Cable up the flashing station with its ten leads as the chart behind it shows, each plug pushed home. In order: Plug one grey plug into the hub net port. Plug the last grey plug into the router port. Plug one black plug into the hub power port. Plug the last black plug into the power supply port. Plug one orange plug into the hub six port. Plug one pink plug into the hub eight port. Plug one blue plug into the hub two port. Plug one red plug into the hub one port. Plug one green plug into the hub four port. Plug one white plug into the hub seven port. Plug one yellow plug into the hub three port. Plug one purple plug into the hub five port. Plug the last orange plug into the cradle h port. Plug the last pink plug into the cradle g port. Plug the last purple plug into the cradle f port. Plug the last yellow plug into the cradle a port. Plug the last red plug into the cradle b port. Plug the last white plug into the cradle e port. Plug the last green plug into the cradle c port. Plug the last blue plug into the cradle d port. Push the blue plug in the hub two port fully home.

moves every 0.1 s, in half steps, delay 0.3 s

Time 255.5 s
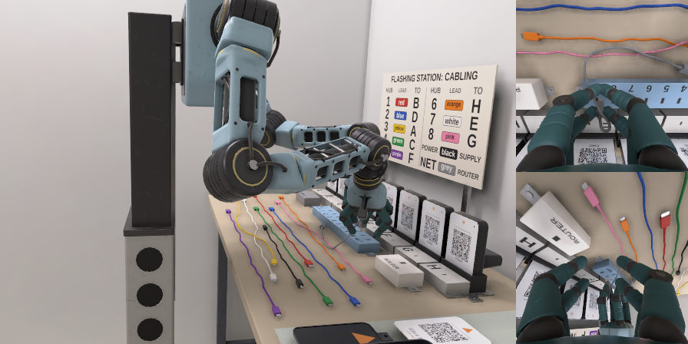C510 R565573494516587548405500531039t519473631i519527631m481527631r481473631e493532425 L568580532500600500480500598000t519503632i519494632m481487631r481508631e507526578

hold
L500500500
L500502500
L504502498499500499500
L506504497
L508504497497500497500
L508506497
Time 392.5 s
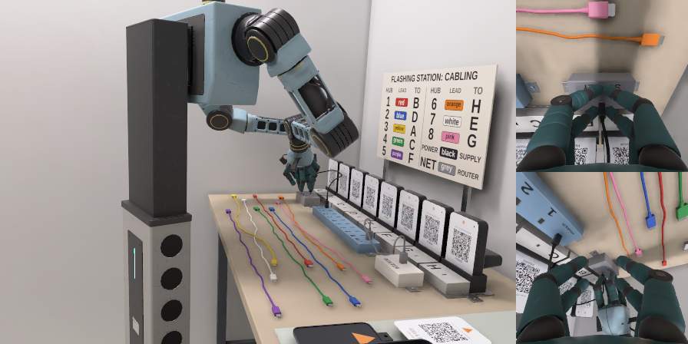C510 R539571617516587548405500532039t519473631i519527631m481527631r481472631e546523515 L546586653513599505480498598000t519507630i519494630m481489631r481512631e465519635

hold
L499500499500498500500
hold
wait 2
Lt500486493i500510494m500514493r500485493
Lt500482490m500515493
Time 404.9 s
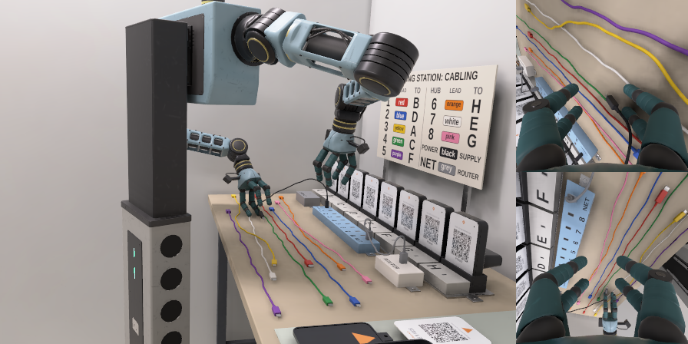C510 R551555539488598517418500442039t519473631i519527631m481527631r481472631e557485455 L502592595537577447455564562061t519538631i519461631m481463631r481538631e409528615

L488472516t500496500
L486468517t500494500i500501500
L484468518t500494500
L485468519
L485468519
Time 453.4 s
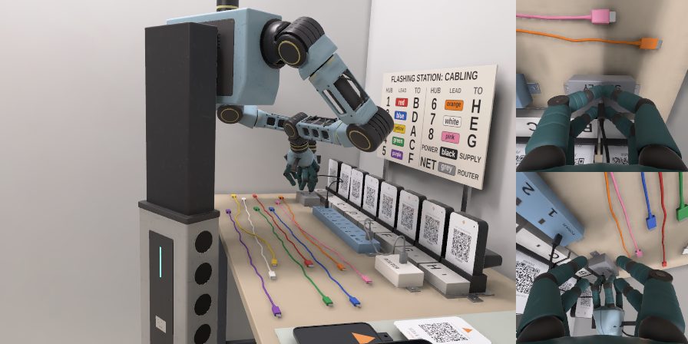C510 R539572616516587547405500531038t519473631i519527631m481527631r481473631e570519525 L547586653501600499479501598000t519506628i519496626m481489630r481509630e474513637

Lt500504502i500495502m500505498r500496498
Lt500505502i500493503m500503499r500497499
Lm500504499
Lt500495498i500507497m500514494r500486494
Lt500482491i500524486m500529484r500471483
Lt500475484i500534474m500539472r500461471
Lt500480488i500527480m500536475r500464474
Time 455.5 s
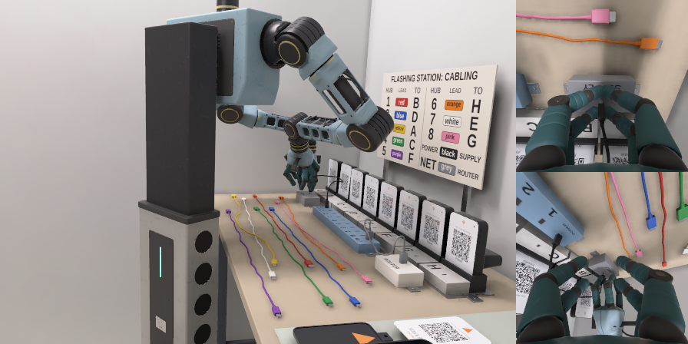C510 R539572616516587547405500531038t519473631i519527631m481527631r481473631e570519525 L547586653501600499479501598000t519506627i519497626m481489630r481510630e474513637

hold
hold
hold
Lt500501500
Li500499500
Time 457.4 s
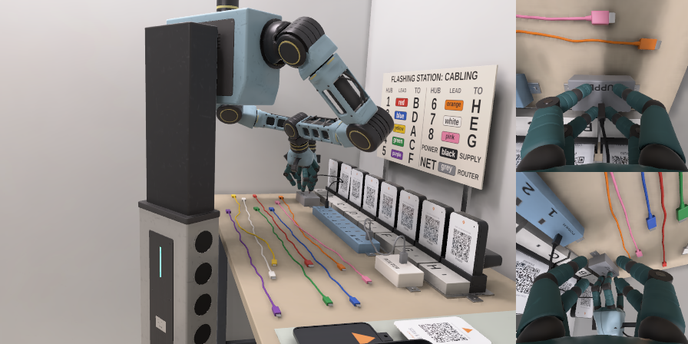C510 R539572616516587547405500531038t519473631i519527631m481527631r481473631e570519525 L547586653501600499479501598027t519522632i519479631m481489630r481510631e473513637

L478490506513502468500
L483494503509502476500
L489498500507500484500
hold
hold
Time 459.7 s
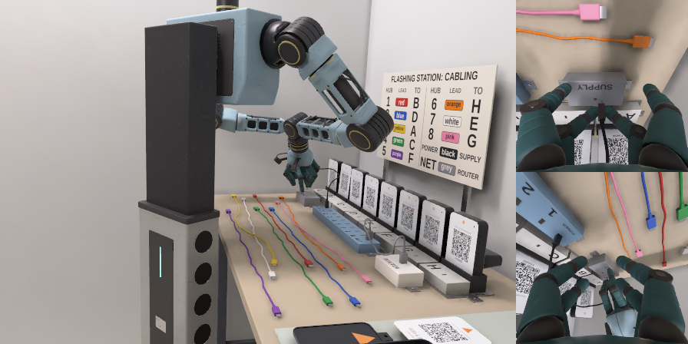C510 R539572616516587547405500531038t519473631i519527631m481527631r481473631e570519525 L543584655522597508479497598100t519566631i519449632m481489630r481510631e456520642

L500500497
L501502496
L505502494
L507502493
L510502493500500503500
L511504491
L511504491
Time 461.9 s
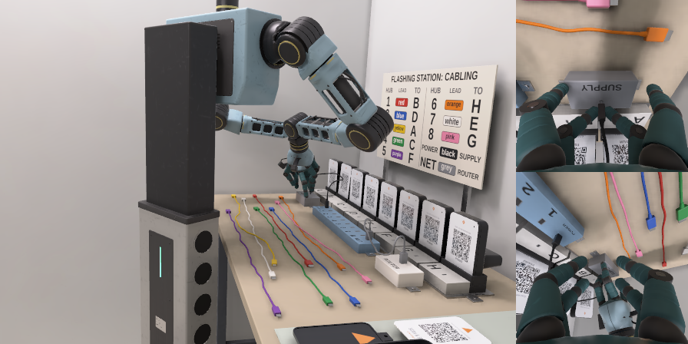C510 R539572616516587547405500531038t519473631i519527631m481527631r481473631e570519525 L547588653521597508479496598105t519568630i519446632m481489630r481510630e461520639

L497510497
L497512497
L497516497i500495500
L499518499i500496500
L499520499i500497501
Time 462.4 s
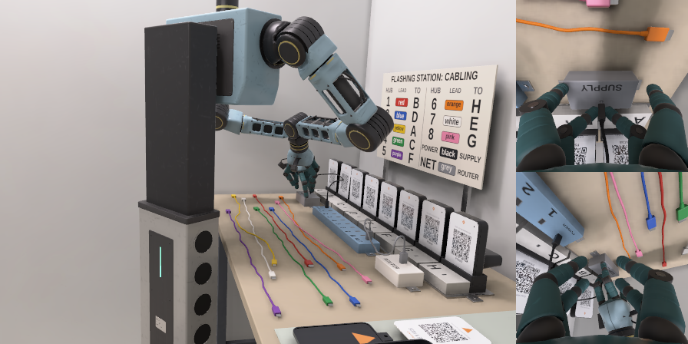C510 R539572616516587547405500531038t519473631i519527631m481527631r481473631e570519525 L547588653521597508479496598105t519568630i519446632m481489630r481510630e461520639

L497522497i500496500
L497524497
Li500495500
L497524497
hold
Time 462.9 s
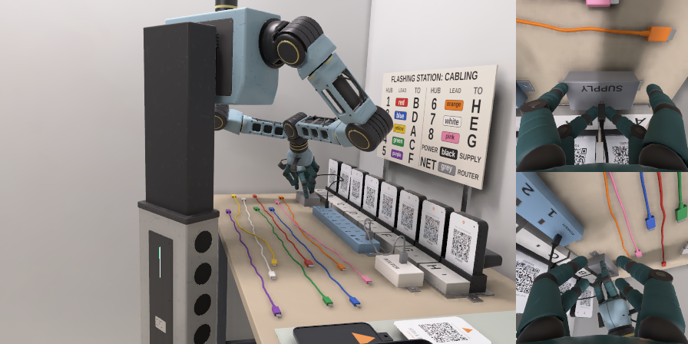C510 R538572616516587547405500531038t519473631i519527631m481527631r481473631e570519525 L547589653522597507479498598106t519568630i519446633m481489630r481510630e461519639

hold
hold
L496522496507498504500
L496520496509498505500
hold
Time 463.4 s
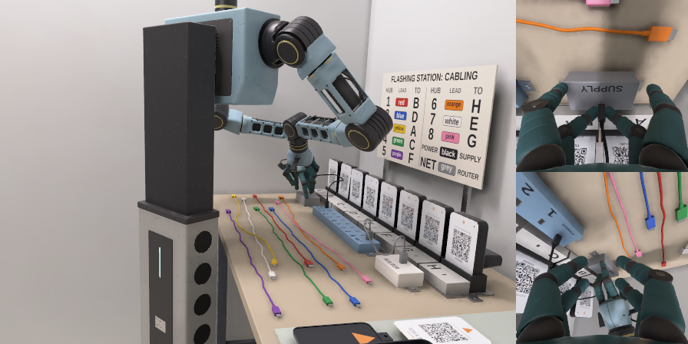C510 R538572616516587547405500531038t519473631i519527631m481527631r481473631e570519525 L547589653522597506480499598107t519568630i519445633m481489630r481510630e461519639

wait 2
Li500498501
Li500496500
Li500497500
hold
Li500497500
hold
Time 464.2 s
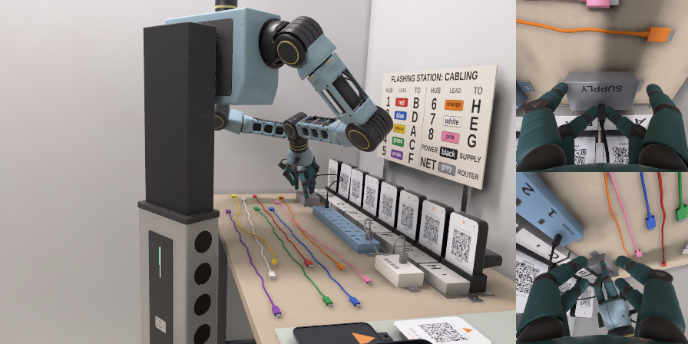C510 R539572616516587547405500531038t519473631i519527631m481527631r481473631e570519525 L547588653521598507479498598107t519568630i519445633m481489630r481510630e462519639

hold
hold
hold
Li500496500
Li500493499
Li500492498
Li500491498
Li500490497
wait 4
L496520496
L496518496
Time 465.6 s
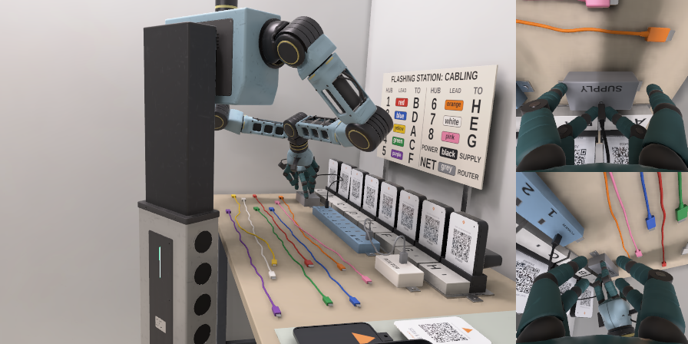C510 R539572616516587547405500531038t519473631i519527631m481527631r481473631e570519525 L547589653521598507479497598107t519568630i519444633m481489630r481510630e462519639

L496514496
L496512496
L496508496
L496506496
L496504496
L496500496i500497500
L497498497i500500501
L497498497i500499501
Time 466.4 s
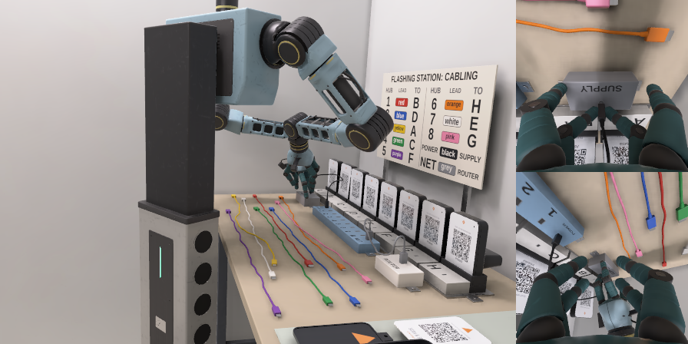C510 R539572616516587547405500531038t519473631i519527631m481527631r481473631e570519525 L547588653520598508479497598108t519568630i519444632m481489630r481510630e461520639

L497498497501500501500i500497500
Li500495499
Li500495498
L499498499
hold
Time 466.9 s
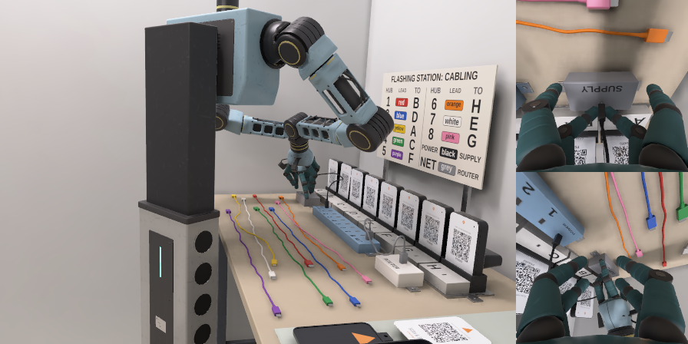C510 R539572616516587547405500531038t519473631i519527631m481527631r481473631e570519525 L547588653520598509479495598112t519568630i519437632m481489630r481510630e461520639

hold
L499500499
L499502499
L499504499
L499508499
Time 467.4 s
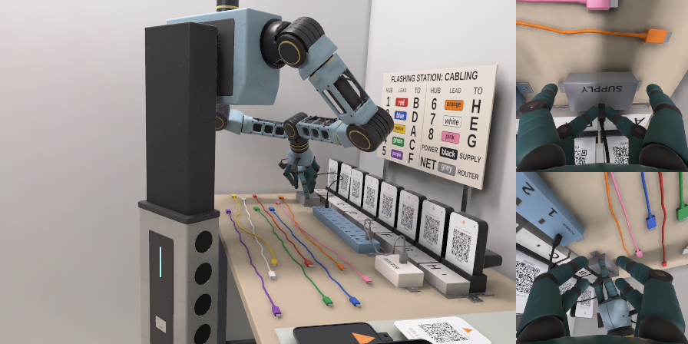C510 R539572616516587547405500531038t519473631i519527631m481527631r481473631e570519525 L547588653519598510479494598112t519568630i519432630m481489630r481510630e461520639

L499512499
L496516499
L496520499
L496520499
hold
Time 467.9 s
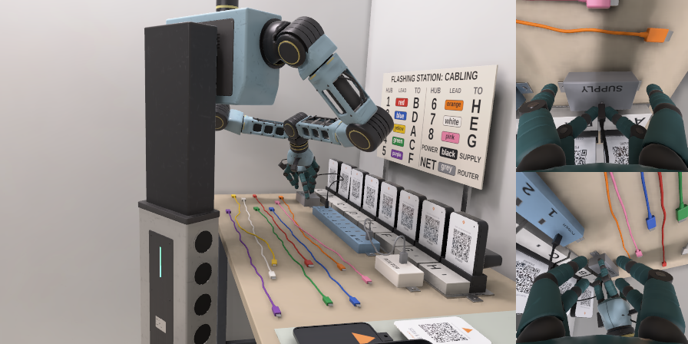C510 R539572616516587547405500531038t519473631i519527631m481527631r481473631e570519525 L547589653520598510479494598112t519568630i519432630m481489630r481510630e462520639

L496518499
hold
hold
hold
L494516500
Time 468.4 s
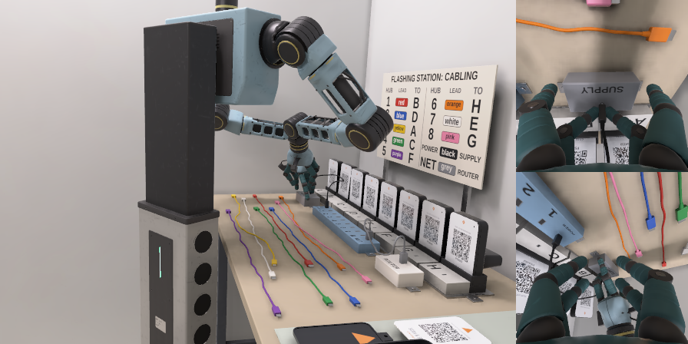C510 R539572616516587547405500531038t519473631i519527631m481527631r481473631e570519525 L547589653521597510479494598112t519568630i519432630m481490629r481511630e462520638

hold
L493516502
L490516502
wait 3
L493510502
hold
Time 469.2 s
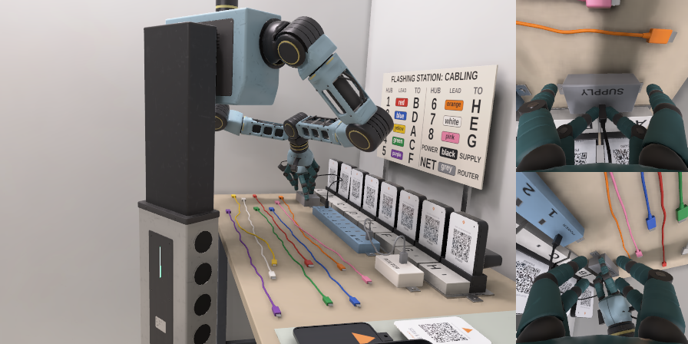C510 R539572616516587547405500531038t519473631i519527631m481527631r481473631e570519525 L547590653521597510479495598112t519568630i519432630m481490629r481511630e461520638

L496512502
hold
hold
L494512500
hold
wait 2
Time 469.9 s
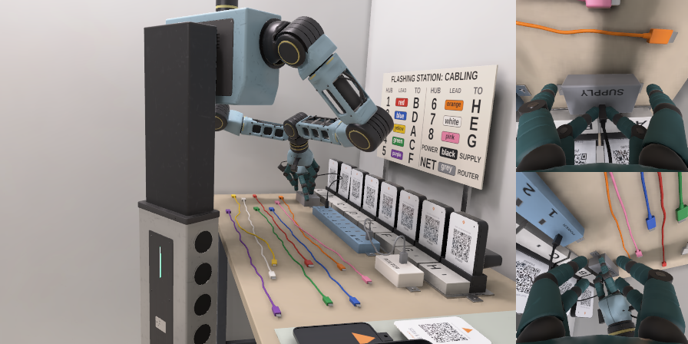C510 R539572616516587547405500531038t519473631i519527631m481527631r481473631e570519525 L547590653521597510479495598112t519568630i519432630m481491629r481511630e461520638

L497506500
L499498499
hold
L499498499
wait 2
Li500498500m500511494r500487493
Lm500491500r500510500
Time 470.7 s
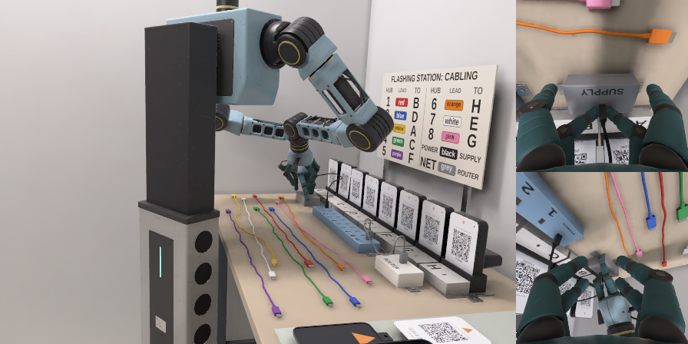C510 R539572616516587547405500531038t519473631i519527631m481527631r481473631e570519525 L547590653520598510479495598112t519568630i519432630m481490629r481511630e461520638

Li500498500m500493499r500508499
Li500496499m500493498r500507499
Li500496498m500490500r500510500
Li500496498m500486502r500514501
Li500498498m500484503r500515502
Lm500485502r500513501
Li500499499m500487501
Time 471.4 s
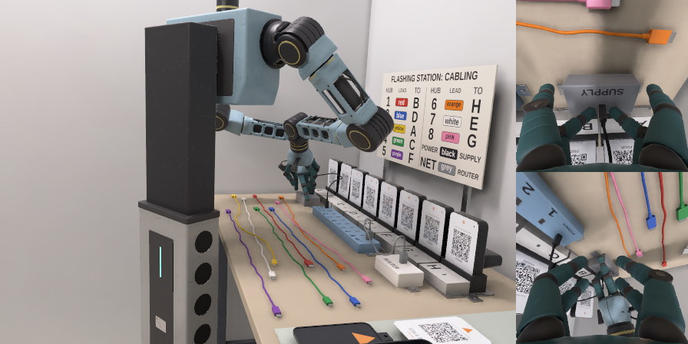C510 R539572616516587547405500531038t519473631i519527631m481527631r481473631e570519525 L547590653519598510479495598112t519568630i519427629m481482628r481520629e462520638

Lm500484500
Lm500484500
Lm500486500
Lm500492500
Lm500501501
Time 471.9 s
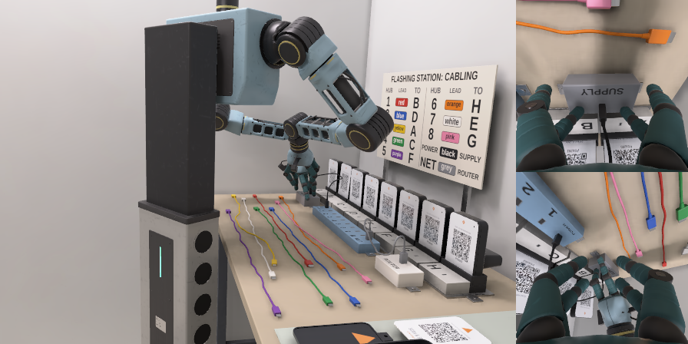C510 R539572616516587547405500531038t519473631i519527631m481527631r481473631e570519525 L547590653519598510479495598112t519568630i519425627m481464630r481536631e462520638

L499498499m500505501
L499494499
L497484500m500504501
L497472500m500502501
L493456499
L487442496
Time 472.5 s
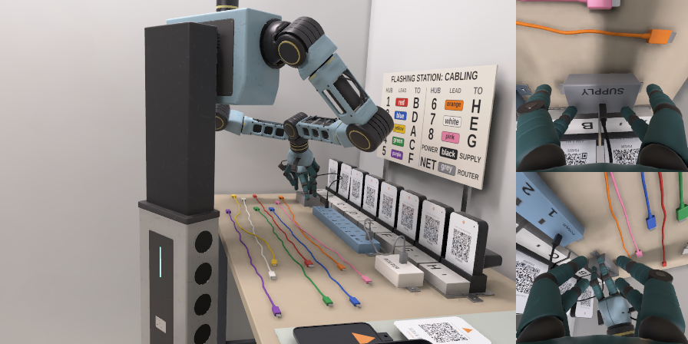C510 R539572616516587547405500531038t519473631i519527631m481527631r481473631e570519525 L547590653519598509479495598112t519568630i519425627m481455631r481536631e462520638

L479432494
L469426493
L464430491
L464442491
L474460492
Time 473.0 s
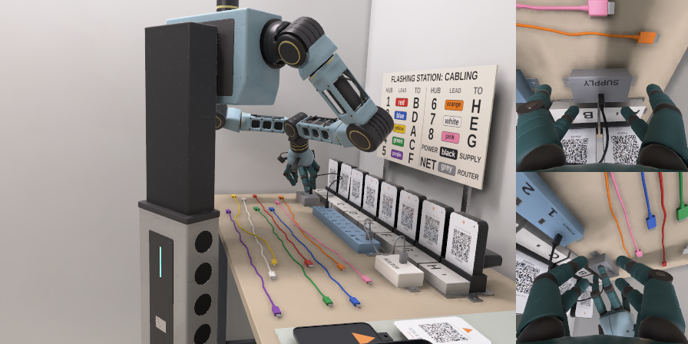C510 R539572616516587547405500531038t519473631i519527631m481527631r481473631e570519525 L545581653520598510479494598112t519568630i519425627m481457632r481536631e458519641

L484478496
hold
hold
L499498499
hold
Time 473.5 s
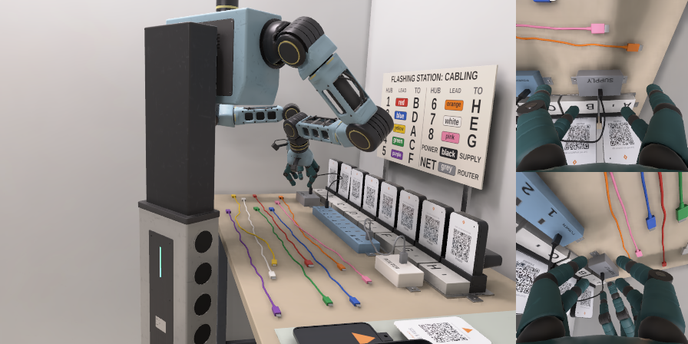C510 R539572616516587547405500531038t519473631i519527631m481527631r481473631e570519525 L540570651520598510479494598112t519568630i519425627m481457632r481536631e452518645

R497496497 L497494497t499493501i500515504m500503499r500495500
R496482493 L496480496t499486501i500521504m500509499
R495462485 L491460495m500510499
R495442473500502506500 L485440486500506500500t500489500i500514501m500511500r500495501
R496430463499504513500 L478432477499514501500t500489500i500512500m500505500r500495501
R500436456498506526500 L470448461499526501500t500489500i500512500m500505500r500496500
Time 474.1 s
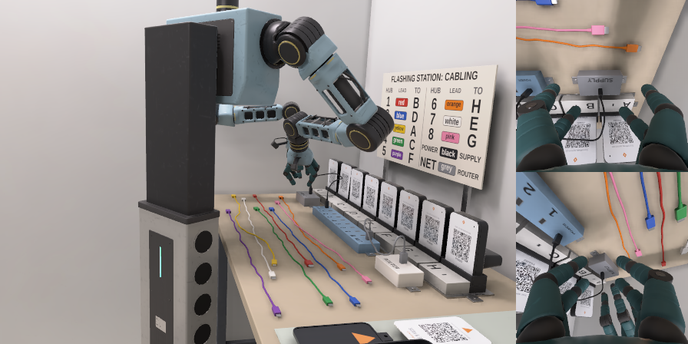C510 R539570616516587547405500531038t519473631i519527631m481527631r481473631e570519525 L539569651519598510479495598103t518558632i519439631m481462631r481533631e452518645

R506450456497506535500 L464470450497536503500t500489500i500511500m500504500
R511464456499508542500 L461492439496544502500t500489500i500512500
R514472456497510547500 L460502435496550502500t500489500i500512500
R514476456499510548500 L457508432496552502500t500489500i500512500
R514476456497510550500 L457508432496552502500t500497500i500507500
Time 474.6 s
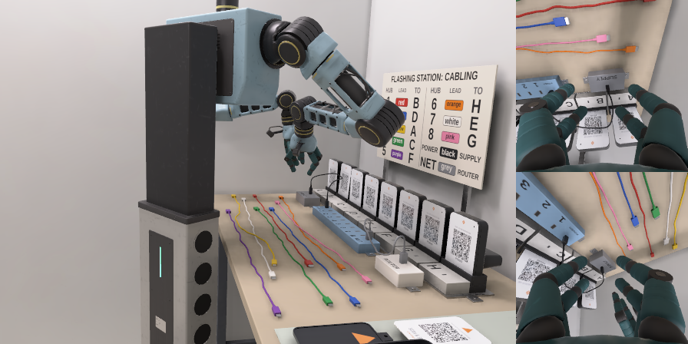C510 R538559609505588546407487534038t519473631i519527631m481527631r481473631e574515519 L534559645520598507493495600069t518542631i519456631m481471631r481528631e448516648

R514476456497510550500 L457508432496552502500t500493498i500511498m500512497r500488497
R514476456497510550500 L458508433496550502500t500496500i500504500m500500499r500500501
R514476456497510550500 L458508433496550502500t500492499i500511498m500509498r500491498
R514476456499510548500 L458508433496550502500t500499500i500500501m500495501r500505501
R514478456499510548500 L457508435496550502500
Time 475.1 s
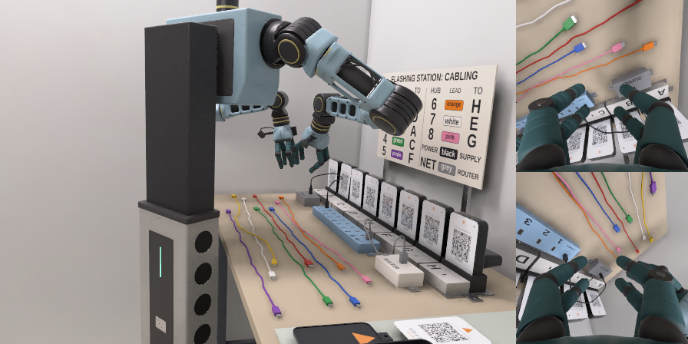C510 R541554600479586546419458541038t519473631i519527631m481527631r481473631e579507504 L526560632520598497528497596042t518530631i519471631m481477630r481523630e441517649

R514478458499510545500 L458506436496550502500i500497501m500494501r500506501
R512482464498508540500 L464506447496542502500
R510486474498506531500 L473504458496532502500
R505490486 L482502475499520501500
R501496493499502510500
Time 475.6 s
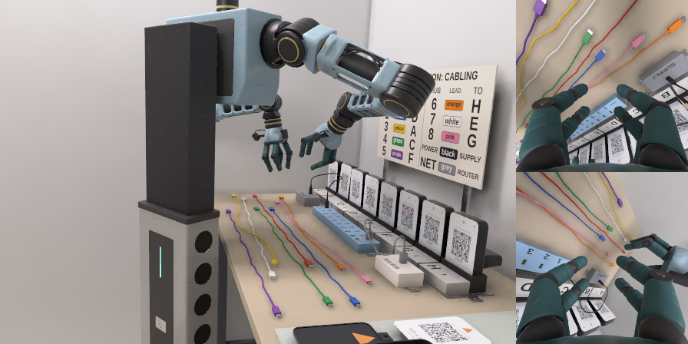C510 R543549591455576547439435546038t519473631i519527631m481527631r481473631e580496492 L518562619517598489559499581038t518527631i519473631m481474631r481526631e437517649

L496500496
hold
hold
hold
hold
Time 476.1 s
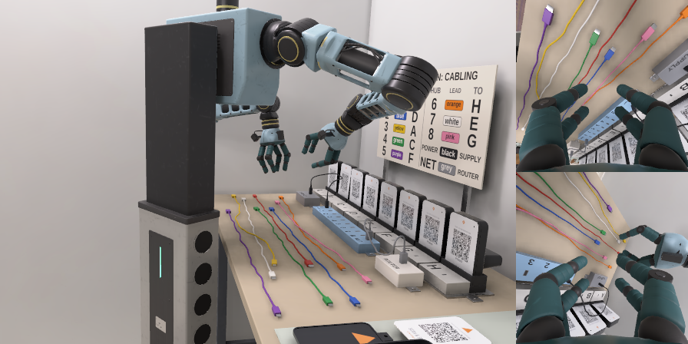C510 R544548589448571548448429548038t519473631i519527631m481527631r481473631e580492488 L516562615515598486568500574038t518527631i519473631m481473631r481527631e436517649

R497498500
hold
R496498502
hold
R497498500
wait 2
B500499496
B498496485
B496492468
B494489452
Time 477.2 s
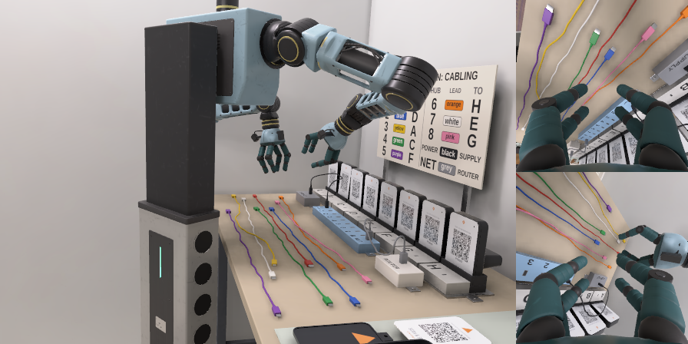C510 R544548589448571548448429548038t519473631i519527631m481527631r481473631e580492488 L516562615515598486568500574038t518527631i519473631m481473631r481527631e436517649

B493486440
B492484432
B491483428
B491483429
B492484435
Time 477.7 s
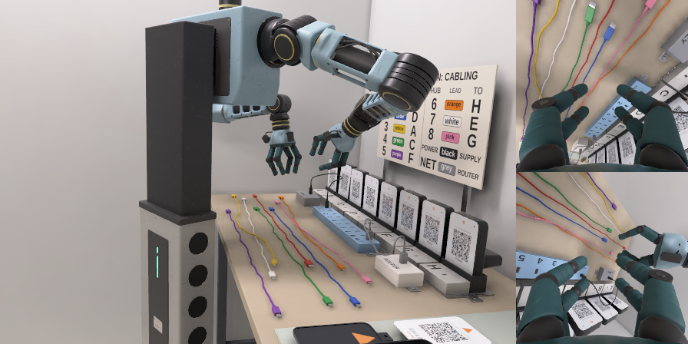C510 R550548574454571554454429554038t519473631i519527631m481527631r481473631e573492470 L525562604513598484577500564038t518527631i519473631m481473631r481527631e451517648

B493487445
B495490459
B497494475
hold
hold
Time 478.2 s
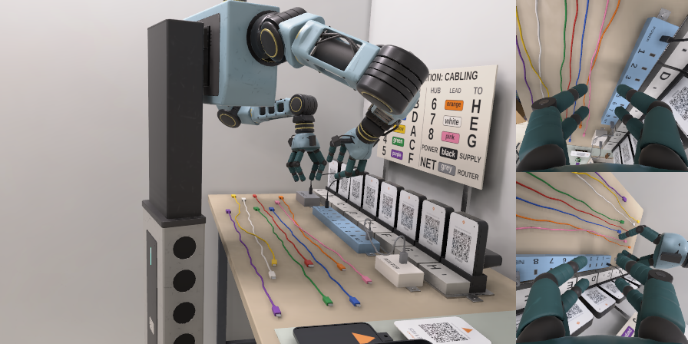C510 R557548544468571563469429563038t519473631i519527631m481527631r481473631e554492438 L540562579509598482590500544038t518527631i519473631m481473631r481527631e478517640

hold
hold
hold
R498500493 L493502516503502500500
R500500492 L489506541507502501500
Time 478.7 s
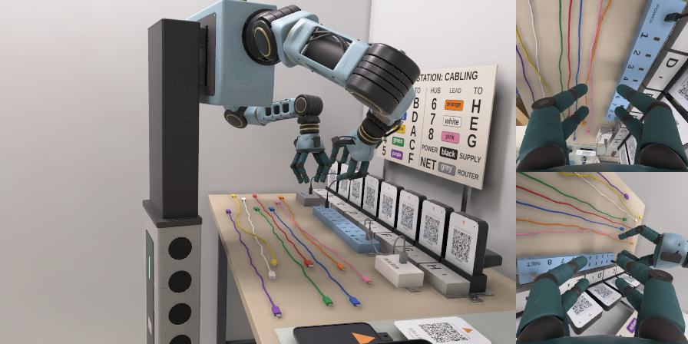C510 R558548540471571565472429565038t519473631i519527631m481527631r481473631e550493433 L542562575508598481591500540038t518527631i519473631m481473631r481527631e483517638

R501500493 L481512578513506504500
R501498493 L475516608517508505500
R500498494 L472520630520510508500
L471522637521510506500
L469522638523510508500
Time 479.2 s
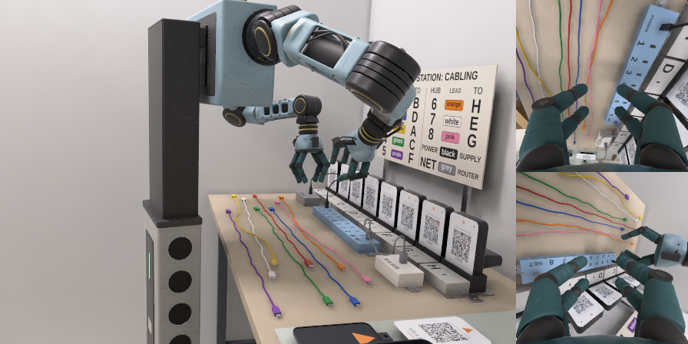C510 R558548538471571565471429565038t519473631i519527631m481527631r481473631e550492432 L541563580507598484592499539038t518527631i519473631m481473631r481527631e481515640

L468522640523510508500
L469522641524510506500
L469522641524510506500
L469522641524510506500
L468520640523510508500
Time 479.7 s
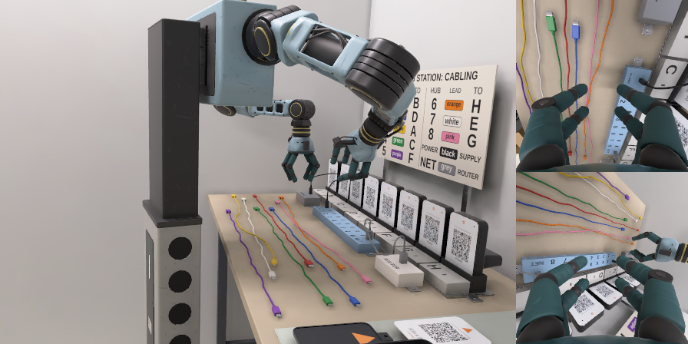C510 R558548538471571565472429565038t519473631i519527631m481527631r481473631e550491432 L536567607502600498595499532038t518527631i519473631m481473631r481527631e470506650

L468516640523510508500
L466510641524510506500
L468504640524510506500
L468504640524510506500
L470514631523508508500
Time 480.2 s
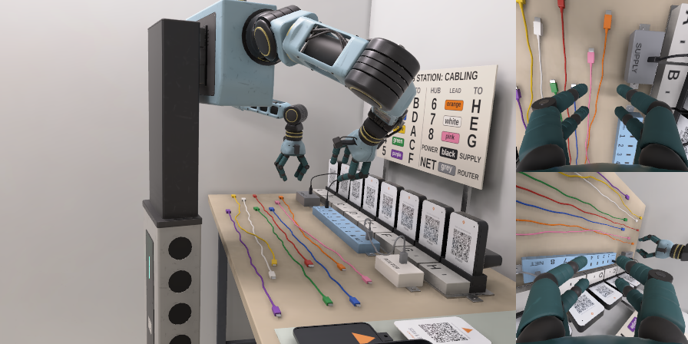C510 R558548538471571565472429565038t519473631i519527631m481527631r481473631e550491432 L530572636498599513597499525038t518528631i519473631m481473631r481527631e462498655

L474530618521508506500
L480546588517506505500
L485554557
L491550524507504501500
L496540504
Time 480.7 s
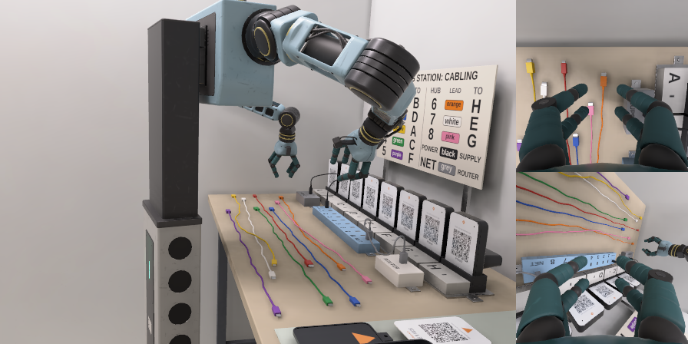C510 R558548538471571565471429565038t519473631i519527631m481527631r481473631e550491432 L524575664494596529598500519038t518528631i519473631m481473631r481527631e457493657

L500526497
L500514494501500499500
L500506497
hold
hold
